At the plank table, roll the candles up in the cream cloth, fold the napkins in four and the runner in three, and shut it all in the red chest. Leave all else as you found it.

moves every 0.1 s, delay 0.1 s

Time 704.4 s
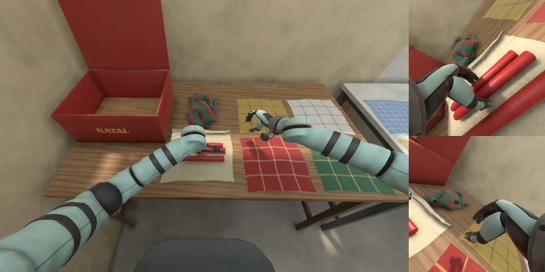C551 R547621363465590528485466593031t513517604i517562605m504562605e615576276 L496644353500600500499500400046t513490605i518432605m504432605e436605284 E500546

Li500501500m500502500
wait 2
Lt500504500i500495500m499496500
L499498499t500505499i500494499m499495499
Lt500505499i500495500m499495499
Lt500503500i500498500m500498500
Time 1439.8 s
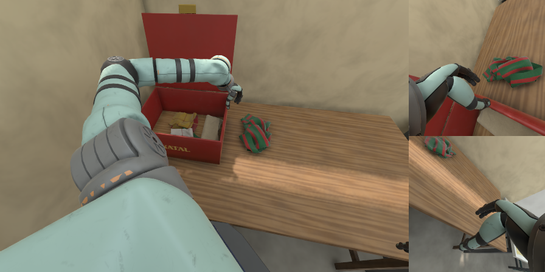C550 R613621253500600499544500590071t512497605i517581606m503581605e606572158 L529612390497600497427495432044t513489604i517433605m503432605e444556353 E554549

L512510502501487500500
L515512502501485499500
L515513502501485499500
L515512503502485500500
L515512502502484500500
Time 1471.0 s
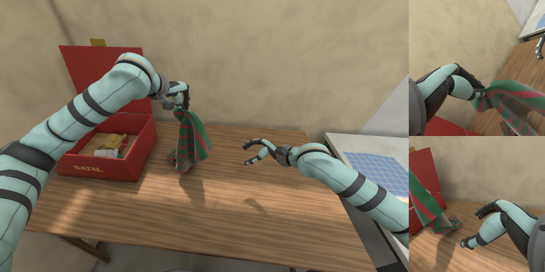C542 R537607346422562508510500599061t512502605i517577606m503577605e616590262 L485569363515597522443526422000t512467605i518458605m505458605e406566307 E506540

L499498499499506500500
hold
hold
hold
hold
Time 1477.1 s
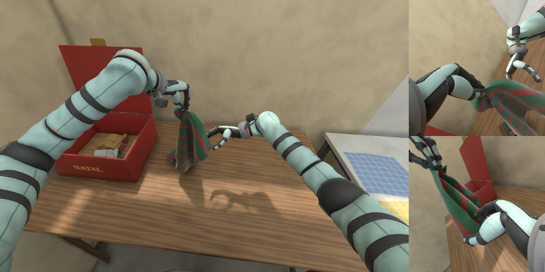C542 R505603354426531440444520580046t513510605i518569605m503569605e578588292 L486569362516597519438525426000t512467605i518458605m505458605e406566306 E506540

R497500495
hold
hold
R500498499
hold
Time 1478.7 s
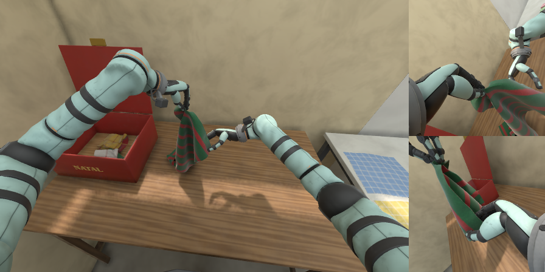C542 R503603352426531440443520580020t513522605i518555605m504554605e578589292 L486569362516597519438525426000t512467605i518458605m505458605e406566306 E506540

Rt500504500i500495500m500495500
Rt500505500i500495500m500495500
Rt500505500i500495500m500495500
Rt500505500i500495500m500495500
Rt500505500i500495500m500495500
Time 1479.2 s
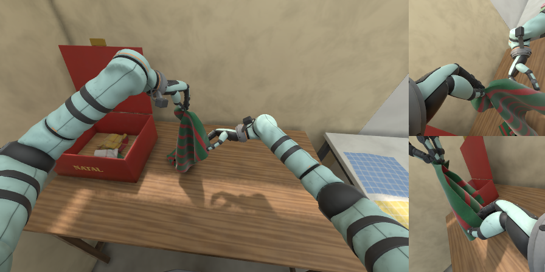C542 R503603352426531440443520580005t513529605i518548606m504547605e578589292 L486569362516597519438525426000t512467605i518458605m505458605e406566306 E506540

Rt500505500i500494500m500495500
Rt500505500i500494499m500495500
Rt500507500i499494499m500495500
Rt500508499i499494498m500495499
Rt501515495i498491496m500495497
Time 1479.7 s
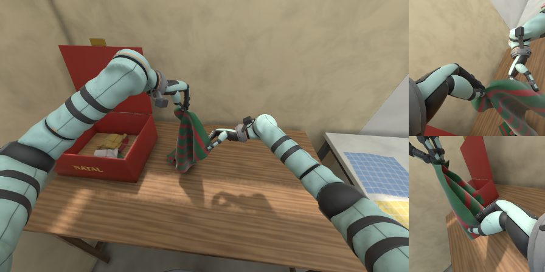C542 R503603352426531440443520580000t513531606i518543606m503542606e578589292 L486569362516597519438525426000t512467605i518458605m505458605e406566306 E506540

Rt503527490i498483493m501490495
Rt504536484i497479489m502488493
Rt504535484m502488494
hold
hold
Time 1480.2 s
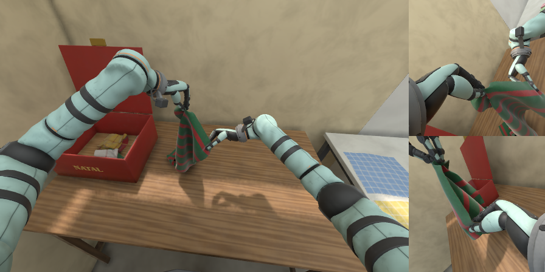C542 R503603352426531440443520580000t511534606i518541605m502540606e578589292 L486569362516597519438525426000t512467605i518458605m505458605e406566306 E506540

R500499498
hold
R500499498
hold
R499498497
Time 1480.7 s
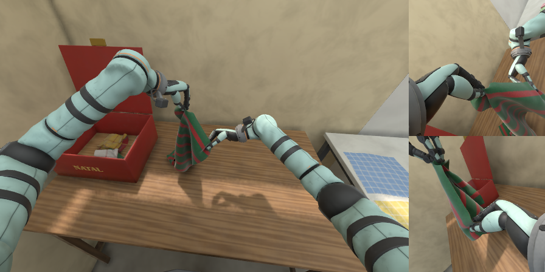C542 R503604352426531440443520580000t511534606i518541605m502540606e578589292 L486569362516597519438525426000t512467605i518458605m505458605e406567306 E506540

hold
R500499498
hold
hold
hold
hold
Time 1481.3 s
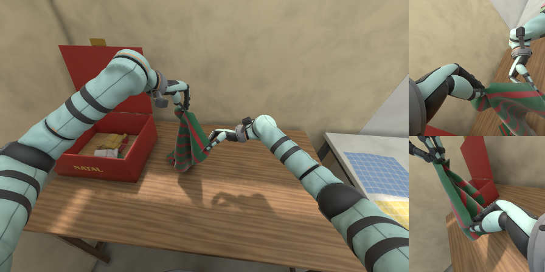C542 R503604352426531440443520580000t511534606i518541605m502540606e578589292 L486569362516597519438525426000t512467605i518458605m505458605e406567306 E506540

hold
hold
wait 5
R505494498503501498500 L501496499
R509489498506504495500 L502494499501498499500
R514486499508506493500 L504492498501496498500
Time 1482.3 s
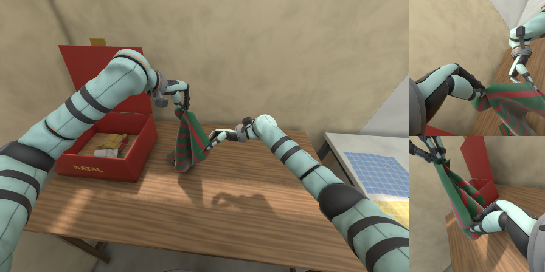C542 R504602352426534442445519581000t511535606i518541605m502540606e582589291 L486568363516597519438525425000t512467605i518458605m505458605e406566306 E506540

R517483499510507492500 L505490498502496497500
R517480498511507491500 L504490499502496498500
R516480498510507491500 L504490498502495498500
R516479499510507491500 L504490498502495497500
R516478500510507491500 L503490499502496497500
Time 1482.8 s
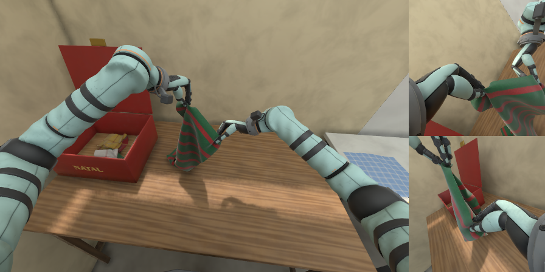C542 R512594352427556461460511591000t511535606i518541605m502540606e595583288 L488564363519595524447531421000t512467605i518458605m505458605e407565308 E506540

R515478500510507491500 L503490499502496498500
R515477499510507490500 L504490499502495498500
R515476500510507490500 L504490499502495497500
R515476500510507491500 L504490498502496497500
R513475500510507491500 L503490499502496498500
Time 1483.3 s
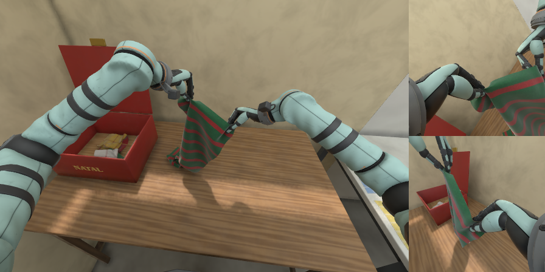C542 R521582354435575484474499597000t511535606i518541605m503540606e605572286 L490559363522593529455536418000t512467605i518458605m505458605e409563309 E506540

R512475501510507491500 L503491499502495498500
R512474501510507491500 L503491499502495498500
R511474501511507490500 L504490499502495497500
R509474501511507490500 L504490499502495497500
R508474501510508491500 L503490498502496498500
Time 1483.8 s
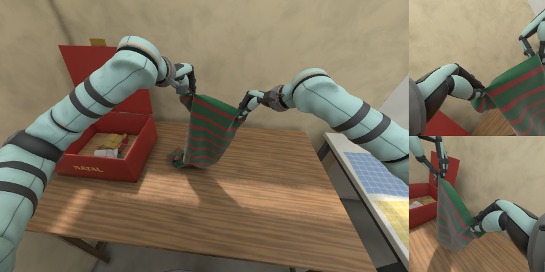C542 R529569356450586508486482597000t511535605i518541605m503540606e609561286 L492555363523591534465541416000t512467605i518459605m505458605e412561311 E506540

R508474501510508491500 L503490498502496498500
R507475501510507490500 L503490499502495497500
R505476501510507490500 L503491499502495497500
R504476501510507491500 L504491499502496498500
R504476502510507491500 L504490499502496498500
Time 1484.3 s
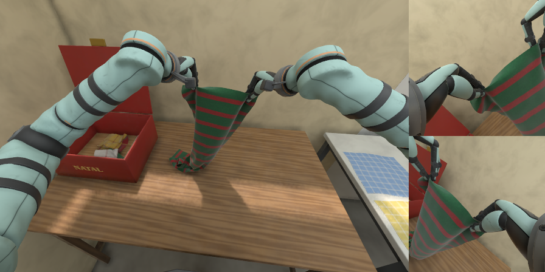C542 R533556358469590531495465594000t511535605i518541605m502540606e608552288 L494550364524589540474545414000t512467605i518459605m505458605e415559312 E506540

R504477502510507491500 L503491498501495497500
R502482501508506492500 L502493498501496498500
R501487500506505494500 L502494499501498499500
R500492499 L501496499501499499500
hold
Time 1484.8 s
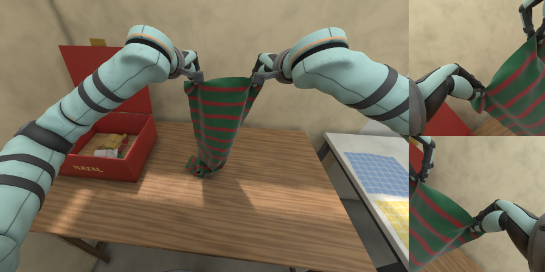C542 R535547360485587547500453588000t511535605i518541605m503540606e606546290 L496547364524587543481547414000t512467605i518459605m505458605e417558313 E506540

R500499498501500500500
hold
hold
hold
hold
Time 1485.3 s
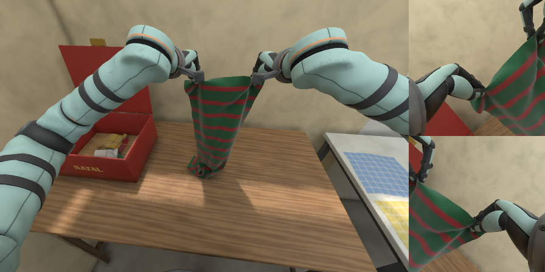C542 R535547360485587548500452588000t511535605i518541605m502540606e606547290 L496547364525587543482548414000t512467605i518459605m505458605e417558313 E506540

R499499499
hold
R499499499
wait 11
R500497499 L500497498
R500489498 L500489498
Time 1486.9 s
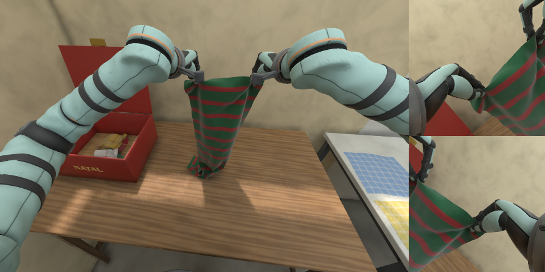C542 R535547360485587548500452588000t511535605i518541605m502540606e606547290 L496547364525587543482548414000t512467605i518459605m505458605e417558313 E506540

R500480497 L499480497
R500472496 L499472496
R500467495 L499467496501499500500
R499465495501500500500 L499465495
R500465496 L500465495501500500500
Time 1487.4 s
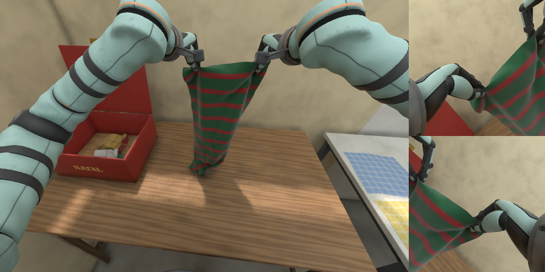C542 R535534359485587548500452588000t511535605i518541605m502540606e604538290 L495534363524587544482548414000t512467605i518459605m505458605e420548315 E506540

R500465496501500500500 L500465496
R500465496 L499465496501500500500
R499465495501500500500 L499465496
R499465495 L499466496
R499465496501500500500 L499466495502500499500
